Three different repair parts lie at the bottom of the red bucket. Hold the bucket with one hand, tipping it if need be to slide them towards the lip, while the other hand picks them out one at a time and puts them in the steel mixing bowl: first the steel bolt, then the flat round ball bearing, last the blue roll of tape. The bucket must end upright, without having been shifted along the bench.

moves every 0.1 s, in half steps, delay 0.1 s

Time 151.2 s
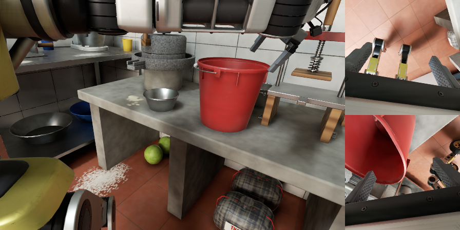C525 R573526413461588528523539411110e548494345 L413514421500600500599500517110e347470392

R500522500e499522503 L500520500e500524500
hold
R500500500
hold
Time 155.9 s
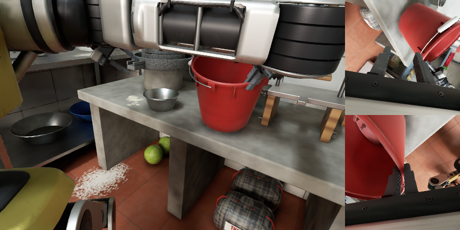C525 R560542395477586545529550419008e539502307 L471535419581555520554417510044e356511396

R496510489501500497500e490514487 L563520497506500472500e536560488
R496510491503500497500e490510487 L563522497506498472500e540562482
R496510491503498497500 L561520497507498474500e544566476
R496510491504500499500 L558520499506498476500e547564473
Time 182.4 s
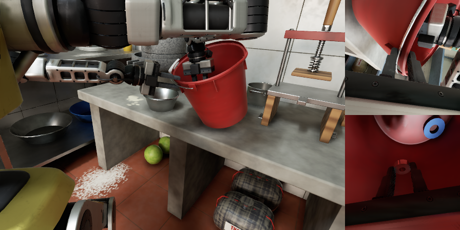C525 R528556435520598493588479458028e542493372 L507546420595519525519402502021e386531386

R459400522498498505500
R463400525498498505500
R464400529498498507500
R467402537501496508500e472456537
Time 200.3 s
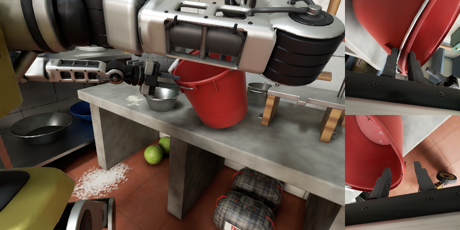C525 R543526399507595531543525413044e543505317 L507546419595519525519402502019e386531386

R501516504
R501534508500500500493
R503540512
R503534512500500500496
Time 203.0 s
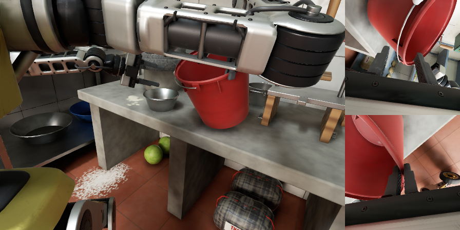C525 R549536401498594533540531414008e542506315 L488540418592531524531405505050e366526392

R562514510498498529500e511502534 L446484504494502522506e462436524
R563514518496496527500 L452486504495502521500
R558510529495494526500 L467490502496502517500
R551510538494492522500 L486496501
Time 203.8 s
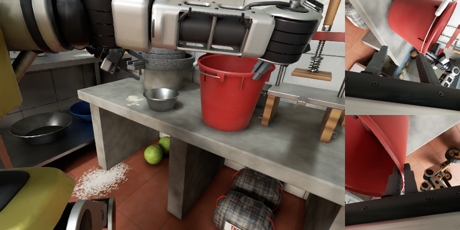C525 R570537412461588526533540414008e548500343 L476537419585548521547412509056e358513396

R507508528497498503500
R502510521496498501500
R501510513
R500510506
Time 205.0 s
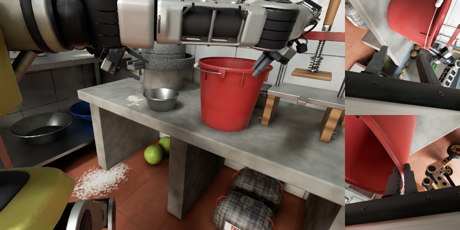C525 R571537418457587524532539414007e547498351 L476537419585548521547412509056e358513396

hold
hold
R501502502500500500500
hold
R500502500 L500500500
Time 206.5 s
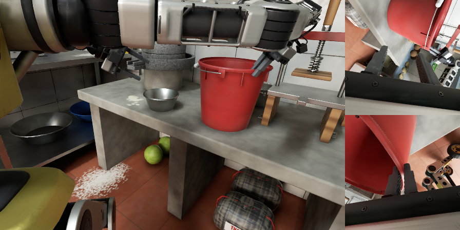C525 R571537418457587524532539414007e547498351 L477537419585548521547412509056e358513396

R500500500500500500540
R500500500500500500540
R500500500500498500540
R500500500502498499516
hold
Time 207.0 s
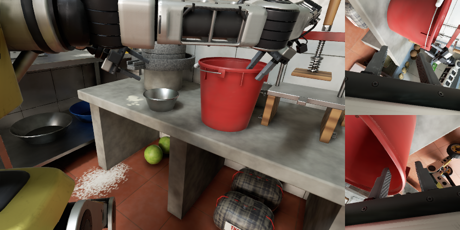C525 R571537418457587524532539414050e547498351 L477537419585548521547412509056e358513396

hold
R507488497
R516470492499500498500
R525448486
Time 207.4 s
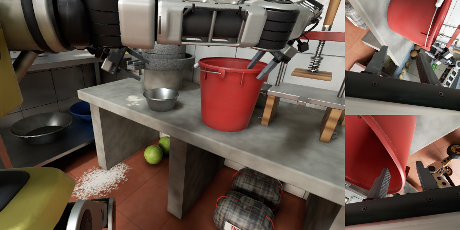C525 R573534417458588524532539414050e547498352 L477537419585548521547412509056e358513396

R531432481
R519442484
R497464488
R487478488498500501500
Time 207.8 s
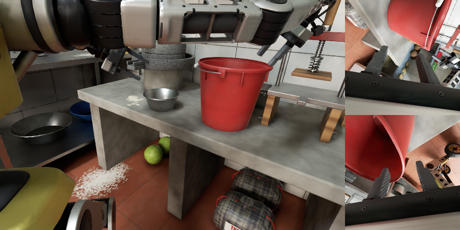C525 R576522414458588524533539414050e547495356 L477537419585548521547412509056e358513396

R484480487e504498477 Le501500502
R483478489e503496475
R480478488e502496471
R476480484e504498466 Le498498501
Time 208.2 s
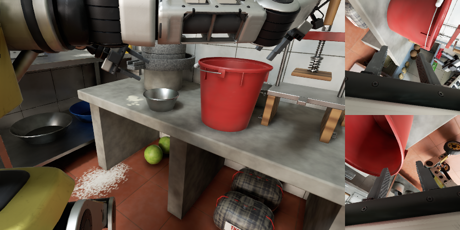C525 R573517411458588523532539414050e547495351 L477537419585548521547412509056e358513396

R480486486
R489494494
hold
hold
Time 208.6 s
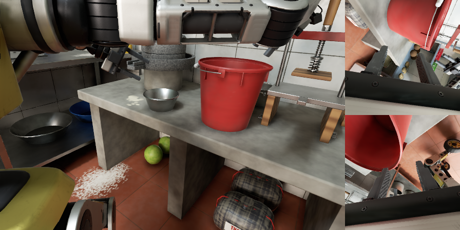C525 R570516410458588523532539414050e548495347 L477537419585548521547412509056e358513396

R500500500
hold
hold
hold
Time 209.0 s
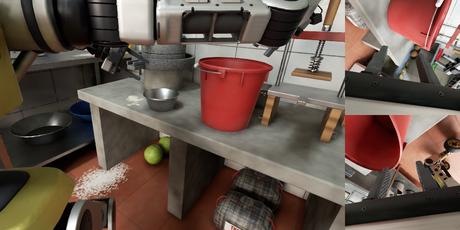C525 R570516410458588523532539414050e548495348 L477537419585548521547412509056e358513396

hold
hold
hold
hold
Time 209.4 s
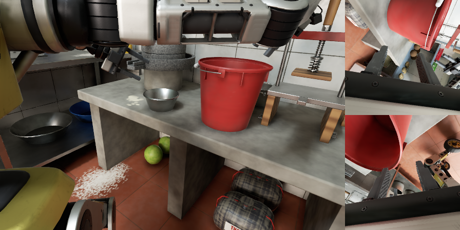C525 R570516410458588523532539414050e548495348 L477537419585548521547412509056e358513396

done
